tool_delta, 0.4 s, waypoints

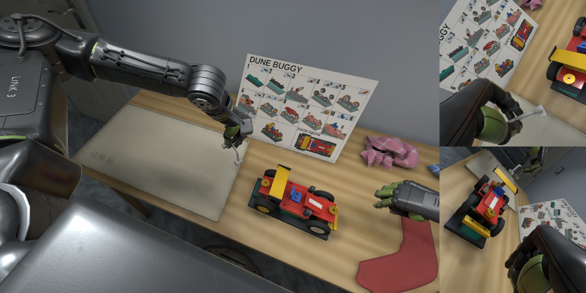R 435 519 169, -10 95 29, -81 -25 53, 0, tips 21 44 80, 17 48 124, 6 43 75, -10 40 66, -22 39 60. L 35 440 322, -15 98 -12, -78 -20 -60, 3, tips 14 -37 124, 24 -53 125, 6 -56 125, -10 -43 56, -22 -42 51. Base. Head 22 55. Camera 627, 0 82 58, 100 0 0

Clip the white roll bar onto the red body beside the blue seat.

R500500500t500499499i500500500m500500500r500500500l500500500 L581475479500491551497t502491497i499505498m500503499r500501500l500500500 B500500500
